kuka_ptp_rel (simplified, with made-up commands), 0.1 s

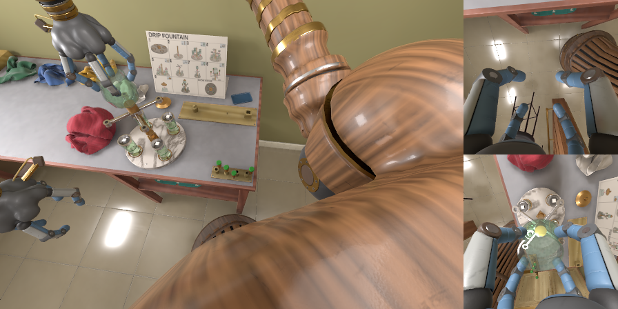R joints 19 109 -92 87 -71 89 -17, 691 27 1225, -1 0 -100, -10 -100 0, 83, tips 0 -51 178, 51 -1 178, 0 51 178, -52 0 178. L joints 81 92 -95 137 -92 85 -34, 460 360 1049, 0 0 -100, 0 -100 0, 90, tips 0 55 179, 55 0 179, 0 -55 179, -55 0 179. Torso joints 383. Base. Camera 90 -33 1608, 39 -26 -88, -55 -83 0

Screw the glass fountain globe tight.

R: PTP_REL {A1 -0.06, A2 0.87, A3 -0.96, A4 0.11, A5 0.75, A6 -0.86, A7 10.20}
R: GRIP(68.6)
L: GRIP(89.7)
